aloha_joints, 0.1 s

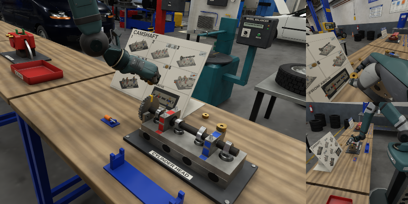R joints 35 43 123 -41 58, 550 -293 1006, 68 16 -72, 22 -98 0, 9, tips 17 29 124, 16 63 126, 7 45 63. Torso joints 776. Base. Camera -39 -678 1279, 76 47 -45, 56 -83 7
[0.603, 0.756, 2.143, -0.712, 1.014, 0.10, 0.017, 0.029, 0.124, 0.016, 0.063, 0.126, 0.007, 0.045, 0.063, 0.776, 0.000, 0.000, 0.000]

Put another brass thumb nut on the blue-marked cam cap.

[0.688, 0.753, 2.092, -0.657, 1.015, 0.00, 0.018, 0.045, 0.120, 0.017, 0.047, 0.120, 0.007, 0.045, 0.063, 0.776, 0.000, 0.000, 0.000]
